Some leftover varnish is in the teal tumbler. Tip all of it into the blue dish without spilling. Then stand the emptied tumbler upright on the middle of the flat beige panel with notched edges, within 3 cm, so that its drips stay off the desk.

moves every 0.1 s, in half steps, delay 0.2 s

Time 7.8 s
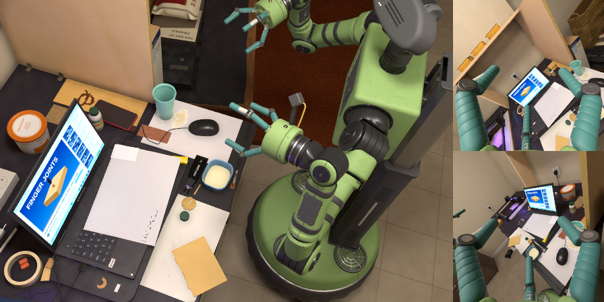C559 R521749486424522439438501579102e585801537 L516720397421515559561522576102e557778342

hold
L493506504
L481514507500500497500
L459534518502502496500
L433554528503504492500
L414576544504504490500
L403590552505504487500
L403600560505504487500
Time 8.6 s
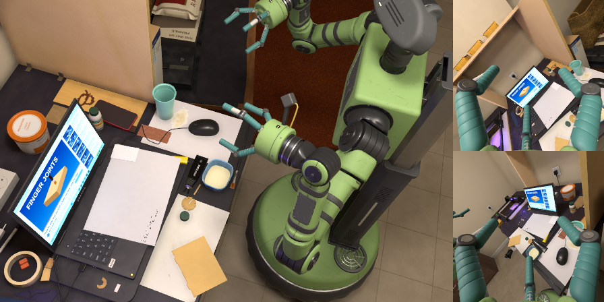C559 R521749486424522439438501579102e585801537 L510725400422516561563520575102e557784345

L407606565505504487500
L414610569505504487500
L421614573505504487500
L426616576506504489500
L433618581504504490500
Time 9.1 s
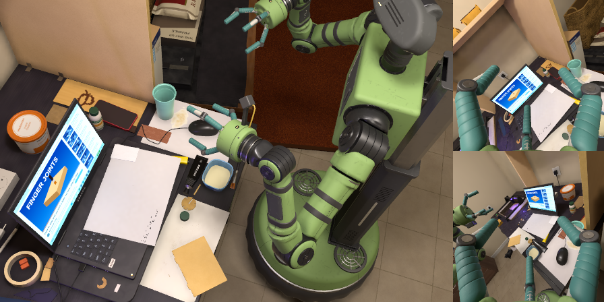C559 R521749486424522439438501579102e585801538 L492744412425521563566512574102e558794353

L440620585504504490500
L447620587503504489500
L453622590503504489500e508554569
L460622591503504489500
L468624594504504490500
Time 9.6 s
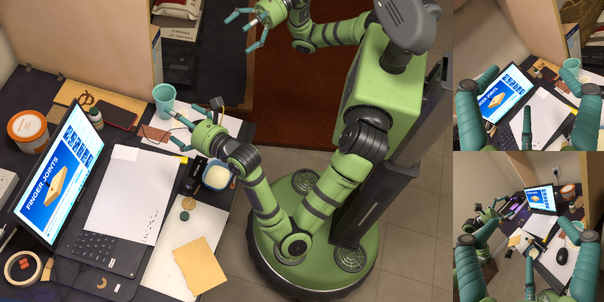C559 R521749486424522439438501579102e585801538 L480766427429524566569505572102e559804364

L477624597504504490500
L485624597504504490500
L492624599503502489500
L499622598503502489500
L505620598503502489500
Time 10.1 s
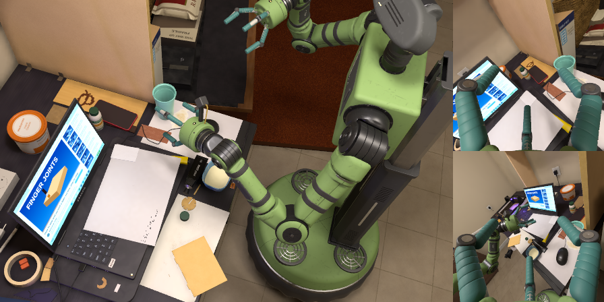C559 R521749486424522439438501579102e585801538 L475787443432527568571499571102e562812374

L511610592504504490500
L515598582503504492500
L517580570
L516562554502502496500
L513542537
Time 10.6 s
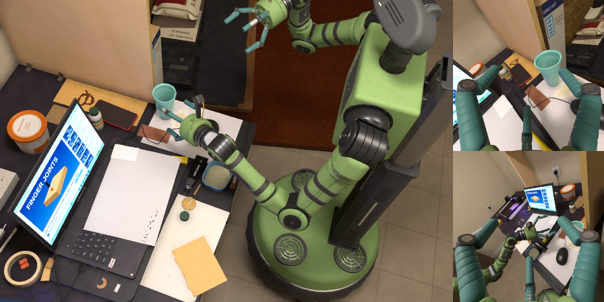C559 R521749486424522439438501579102e585801538 L476810462436530571572492569102e568819388

L508526523
L505514511500500497500
L501508504
hold
hold
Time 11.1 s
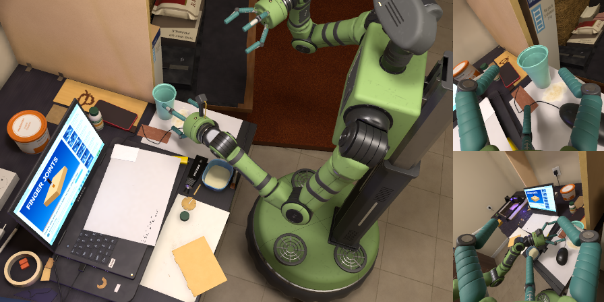C559 R521749486424522439438501579102e585801538 L478817469437531571572491568102e570820392

hold
L491510508
L483520519
L471536533
L462544544
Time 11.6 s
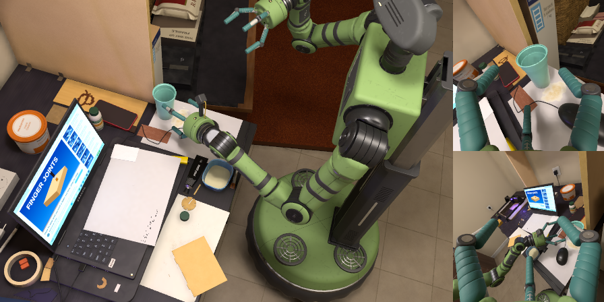C559 R521749486424522439438501579102e585801537 L478818469437531571572490568102e570820392

L457548550501502501500
L457544550
L457538547
L461532546500500500500
L462526542
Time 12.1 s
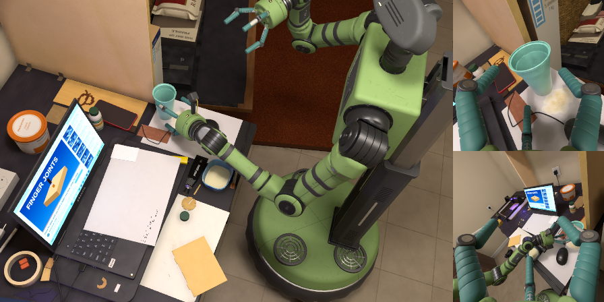C559 R521749486424522439438501579102e585801537 L471826477437530572573490568102e563818399

L467522538
L474516528
L481510521
hold
hold
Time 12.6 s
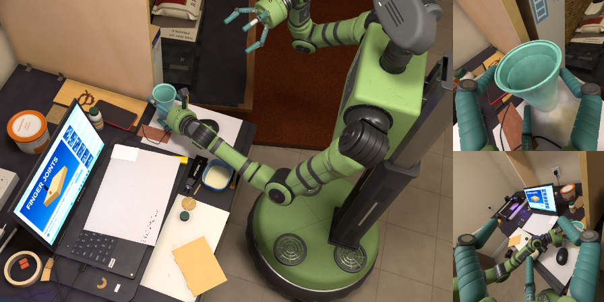C559 R521749486424522439438501579102e585801537 L464831485437530572573490568102e558815405

hold
L499502501500500500495
L500502500
hold
L501502501
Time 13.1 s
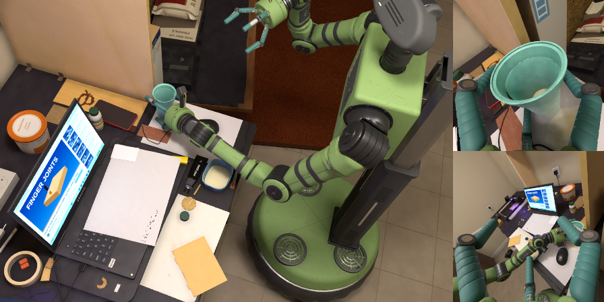C559 R521749486424522439438501579102e585801537 L463831486437530572573490568098e557814406

L501502501500500500488
hold
L501502501
L501502501500500500496
hold
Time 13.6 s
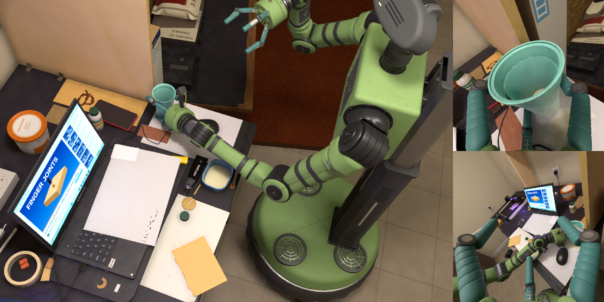C559 R521749486424522439438501579102e585801537 L463831486437530572573490568087e557814406

hold
hold
hold
hold
L501504501
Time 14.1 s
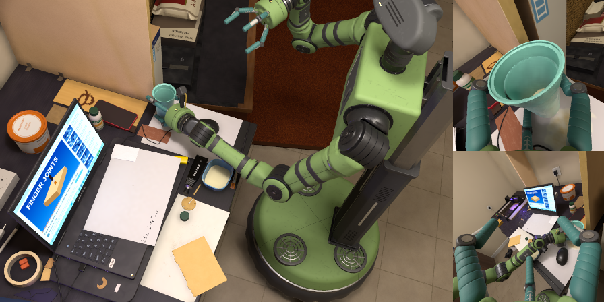C559 R521749486424522439438501579102e585801537 L463831486437530572573491568087e557814406

hold
hold
L503492500
L506478497
L512452489
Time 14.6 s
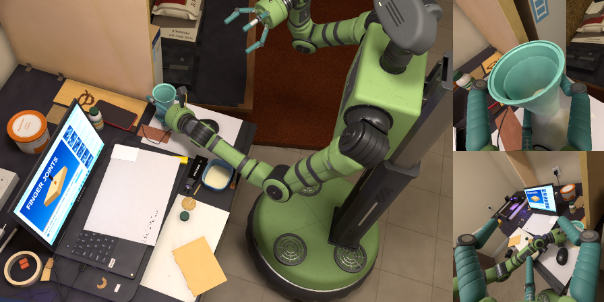C559 R521749486424522439438501579102e585801537 L463831486437530572573491568087e557814406

L517424475
L529410450500496500500
L540410423500492500500
L549428398499488501500
L553446379497484503500
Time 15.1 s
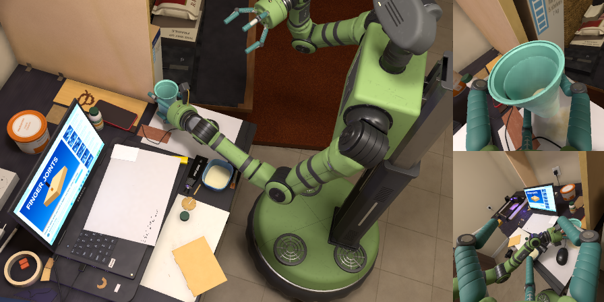C559 R521749486424522439438501578102e585801537 L467821482437531571572490568087e561817403

L556468368491482508500
L558482364486482514500
L559494363478484518500
L559500363471486522500
L559504363466488525500
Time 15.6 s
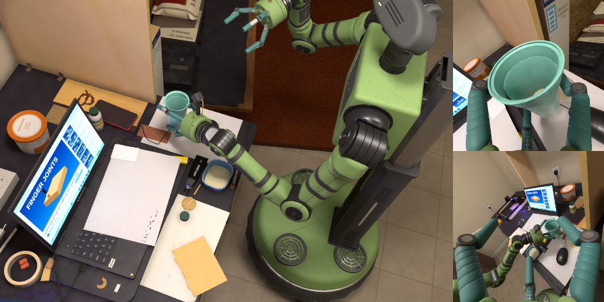C559 R521749486424522439438501578102e585801537 L476813459429531563565496576087e575821389

L559508365461492526500
L559510368458496526500
L556512374457498527500e593464400
L555514381456502526500e594464418
L550514391456504526500e593464435
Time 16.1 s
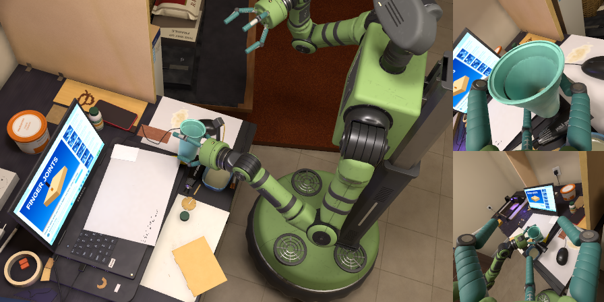C559 R521749486424522439438501578102e585801537 L487814433420532551559523578087e592818369

L544514405460506522500e580460442
L537512423466508519500e565460452
L525510445474506514500e545470466
L515506466e529484484
L507502482491502505500e514494495
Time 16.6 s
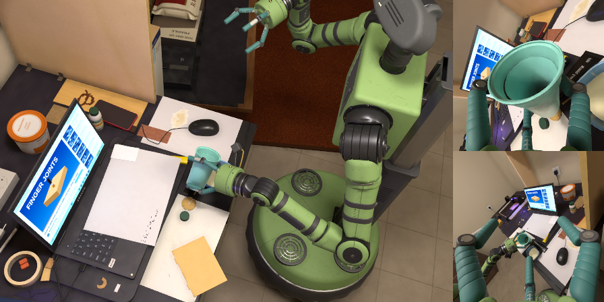C559 R521749486424522439438501578102e585801538 L496816414417531545555551566087e606811358

hold
hold
hold
hold
L499502501496502501500
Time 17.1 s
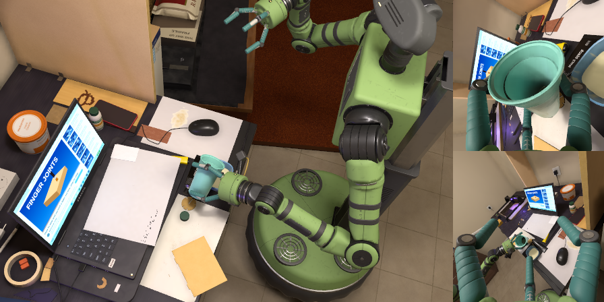C559 R521749486424522439438501579102e585801538 L497817411416531545554556562087e608810357

L499502501489504505500
L497504503477508511500
L496506501469510516500e492494491
L496508504463514519500e494498497
L496510507460514522500e496502504
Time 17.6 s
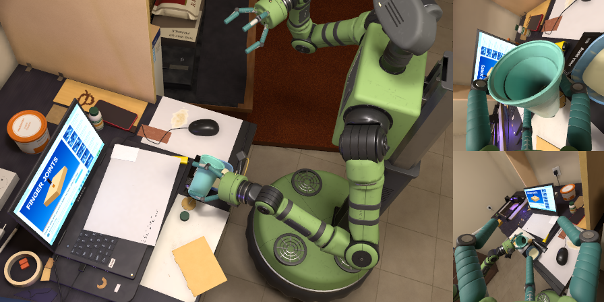C559 R521749486424522439438501579102e585801538 L497817411416531545554562557087e607809356

L497512508459516520500e498506510
L497514508459514520500e500508511
L500514508463514519500e503510514
L501514510464514518500e504512516
L501510510467512518500e504512518
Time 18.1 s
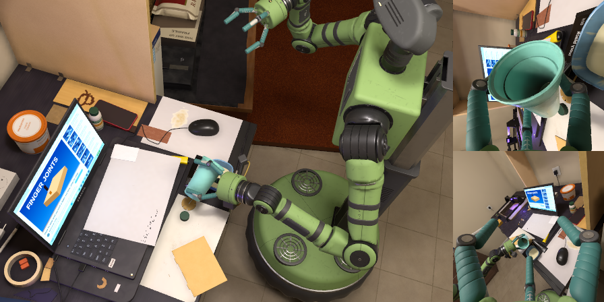C559 R521749486424522439438501579102e585801537 L496819412416531545549579536087e607810357

L501508510469512516500e505514520
L501504510470510515500e504512518
L503500511471510514500e503508514
L503496511471510514500e501508513
L503496511473510515500e501508516
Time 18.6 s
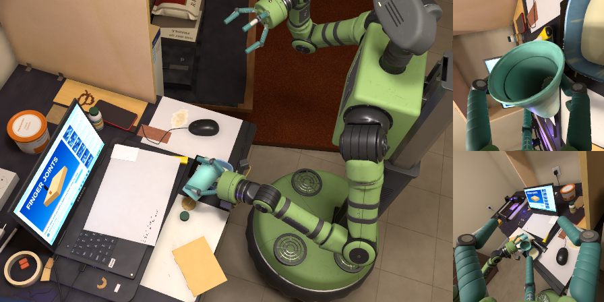C559 R521749486424522439438501579102e585801538 L496821414416531545540591512087e607813360

L503496511473510515500e504512518
L504496513473512515500e505512520
L505496514471512514500
L505496514471510514500e504508516
L505496514470510515500e505508517
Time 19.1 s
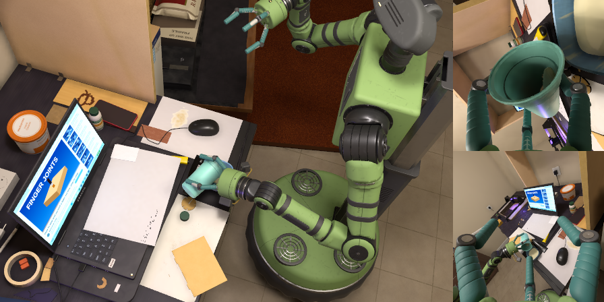C559 R521749486424522439438501579102e585801538 L497820417416531545531595493087e608814364

L507496513471510516500e508510523
L508496514470512515500e508512526
L510494516469512516500e509512527
L510490519464514518500e508510526
L511488520463514519500e508510526
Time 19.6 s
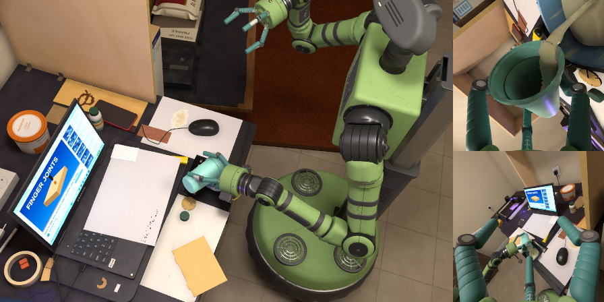C559 R521749486424522439438501579102e585801538 L498820419416531545520594473087e609816367

L512486521460514522500e507508524
L514486520460514522500e509510524
L515486522460516522500e509508524
L515486519459516520500e509508524
L514488517464514518500e508504520
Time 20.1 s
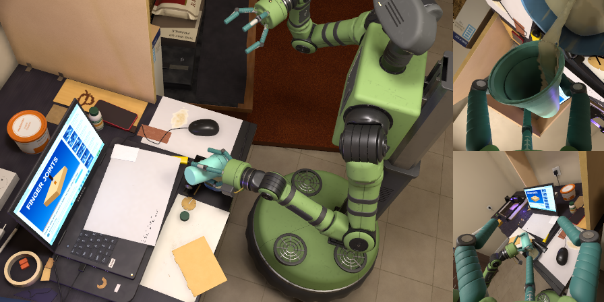C559 R521749486424522439438501579102e585801538 L501817423416531545505586449087e611818372

L511490514470510515500e508504514
L510494510476508512500e506500506
L508496509480508511500e504500499
L508496509481508510500e502498493
L507496507483506508500
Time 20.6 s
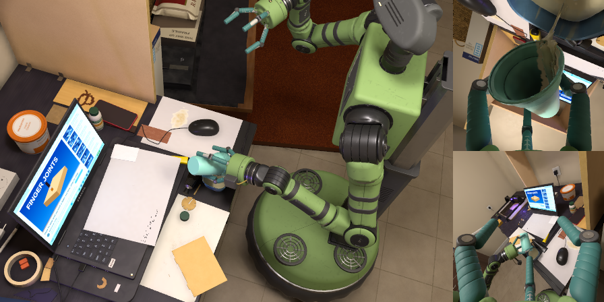C559 R521749486424522439438501579102e585801537 L503815426416531545491573432087e612819375

L506496506486506508500
L507498504487504507500
L506498503489504505500
L506498503490504504500
L504498504490504504500
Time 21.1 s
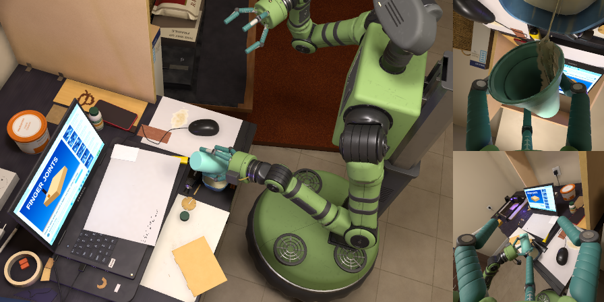C559 R521749486424522439438501579102e585801538 L504815427416531545484565425087e613818373

L503498503491504505500
L503500503493502504500
L503500503493502504500
hold
L501500501494502503500
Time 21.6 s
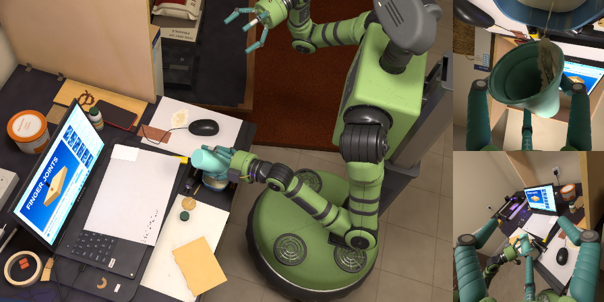C559 R521749486424522439438501579102e585801538 L505815428416531545481560422087e613818372

L501500501
hold
L503498500499502501500
L503498500499502501500
hold
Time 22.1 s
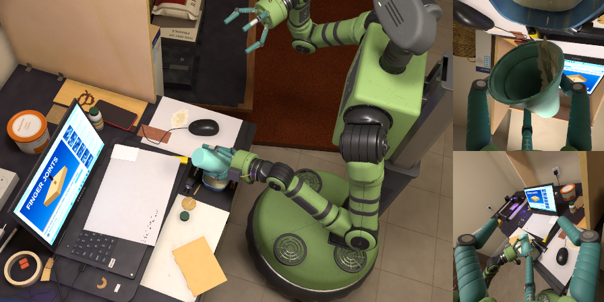C559 R521749486424522439438501579102e585801537 L505815428416531545479557421087e613818372

L500500500499500501500
hold
hold
hold
hold
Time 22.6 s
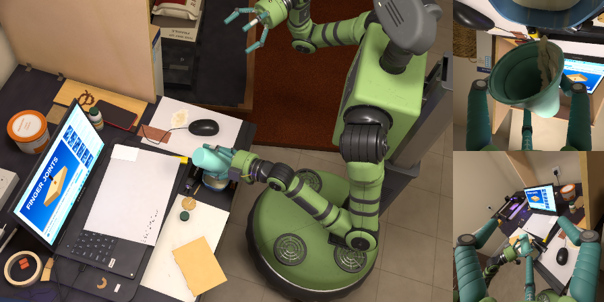C559 R521749486424522439438501579102e585801537 L506814428416531545478556420087e613817371

hold
hold
hold
hold
hold
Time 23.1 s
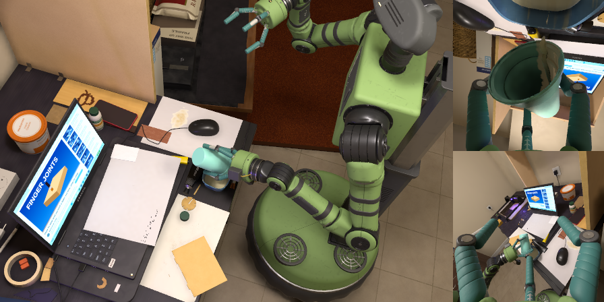C559 R521749486424522439438501579102e585801537 L505814428416531545478556420087e613817372

hold
hold
L500498500
hold
hold
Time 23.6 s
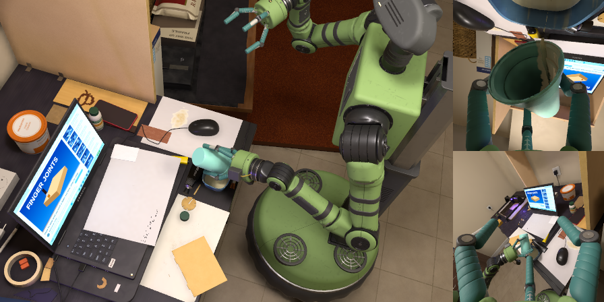C559 R521749486424522439438501579102e585801538 L505814428416531545478556420087e613817372

hold
hold
hold
hold
hold
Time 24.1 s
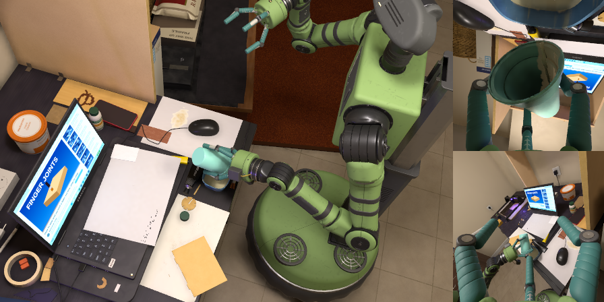C559 R521749486424522439438501579102e585801537 L505814428416531545478556420087e613817372

hold
hold
hold
hold
hold
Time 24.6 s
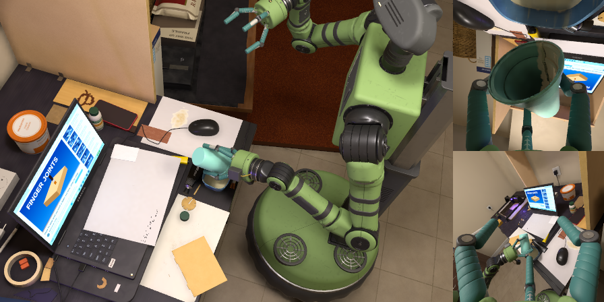C559 R521749486424522439438501579102e585801537 L505814428416531545478556420087e613817372

hold
hold
hold
hold
hold
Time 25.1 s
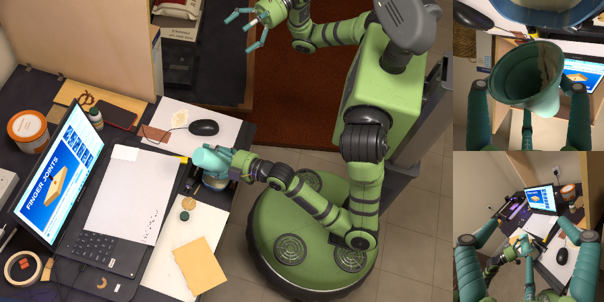C559 R521749486424522439438501579102e585801537 L505814428416531545478556420087e613817371

hold
hold
hold
hold
hold
